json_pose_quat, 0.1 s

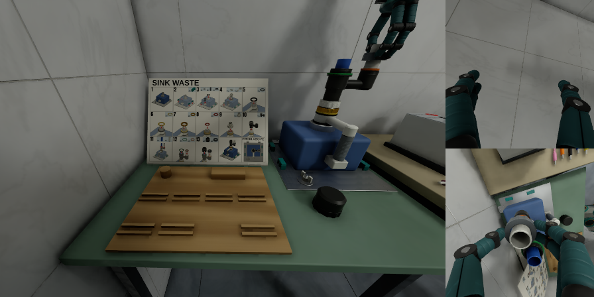R 421 -634 322, 1 -1 -100, -75 67 -1, 45, tips 0 -31 145, 12 30 147, -12 31 146. L 357 34 901, 91 40 -10, 0 -22 -97, 126, tips 0 75 145, 12 -74 147, -12 -74 147. Base. Head -27 29. Camera 186 -42 284, 78 -40 -48, -46 -89 0
{"right": {"position": [0.421, -0.634, 0.322], "rotation": [0.001, -0.409, 0.913, -0.004], "gripper": 0.045, "thumb": [0.000, -0.031, 0.145], "index": [0.012, 0.030, 0.147], "middle": [-0.012, 0.031, 0.146]}, "left": {"position": [0.357, 0.034, 0.901], "rotation": [0.522, -0.658, 0.340, -0.424], "gripper": 0.126, "thumb": [0.000, 0.075, 0.145], "index": [0.012, -0.074, 0.147], "middle": [-0.012, -0.074, 0.147]}, "base": [0.000, 0.000, 0.000], "head": [-0.474, 0.498]}

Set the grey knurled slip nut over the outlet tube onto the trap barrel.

{"right": {"position": [0.421, -0.634, 0.316], "gripper": 0.031, "thumb": [0.000, -0.018, 0.141], "index": [0.012, 0.020, 0.145], "middle": [-0.012, 0.020, 0.144]}}
